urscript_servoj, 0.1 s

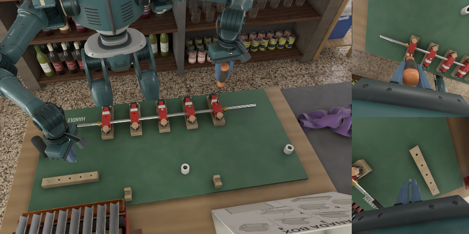R joints 77 34 -77 70 -103 92 -30, 570 -232 908, 0 -1 -100, 91 -42 1, 8. L joints 93 59 -79 95 -88 103 34, 471 329 1042, 0 1 -100, -4 -100 -1, 29. Torso joints 393. Base. Camera 1068 -27 1655, -59 18 -79, 29 96 0
servoj([1.3408, 0.5929, -1.3397, 1.2260, -1.7924, 1.6030, -0.5298]) # right
rq_move(237) # right
servoj([1.6188, 1.0338, -1.3781, 1.6667, -1.5316, 1.8046, 0.6015]) # left
rq_move(188) # left
set_torso([0.393])
set_base([0.000, 0.000, 0.0000])

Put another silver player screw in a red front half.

servoj([1.3462, 0.5886, -1.3673, 1.3637, -1.7786, 1.6068, -0.8651]) # right
rq_move(255) # right
servoj([1.6394, 1.0344, -1.4002, 1.6599, -1.5200, 1.8029, 1.1372]) # left
rq_move(255) # left
set_torso([0.391])
